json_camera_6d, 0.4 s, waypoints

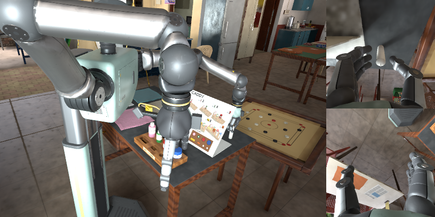R 20 125 525, -4 89 45, 22 -43 88, 126, tips 0 -75 145, 23 74 147, 0 74 147, -23 74 147. L 425 116 1342, -4 90 44, 79 -24 56, 42, tips 0 31 145, 23 -29 147, 0 -29 146, -23 -29 147. Base. Camera 1565, 4 -89 -45
{"right": {"position": [0.020, 0.125, 0.525], "rotation": [-0.975, -0.135, 0.175, 0.217, -0.429, 0.877], "gripper": 0.126, "thumb": [0.000, -0.075, 0.145], "index": [0.023, 0.074, 0.147], "middle": [0.000, 0.074, 0.147], "ring": [-0.023, 0.074, 0.147]}, "left": {"position": [0.425, 0.116, 1.342], "rotation": [-0.609, -0.374, 0.700, 0.792, -0.243, 0.560], "gripper": 0.042, "thumb": [0.000, 0.031, 0.145], "index": [0.023, -0.029, 0.147], "middle": [0.000, -0.029, 0.146], "ring": [-0.023, -0.029, 0.147]}, "base": [0.000, 0.000, 0.000]}

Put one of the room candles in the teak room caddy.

{"right": {"position": [0.019, 0.125, 0.525], "rotation": [-0.975, -0.135, 0.176, 0.217, -0.429, 0.877], "gripper": 0.126, "thumb": [0.000, -0.075, 0.145], "index": [0.023, 0.074, 0.147], "middle": [0.000, 0.074, 0.147], "ring": [-0.023, 0.074, 0.147]}, "left": {"position": [0.425, 0.116, 1.342], "rotation": [-0.602, -0.369, 0.708, 0.798, -0.245, 0.551], "gripper": 0.033, "thumb": [0.000, 0.027, 0.145], "index": [0.023, -0.024, 0.147], "middle": [0.000, -0.024, 0.146], "ring": [-0.023, -0.024, 0.147]}, "base": [0.000, 0.000, 0.000]}
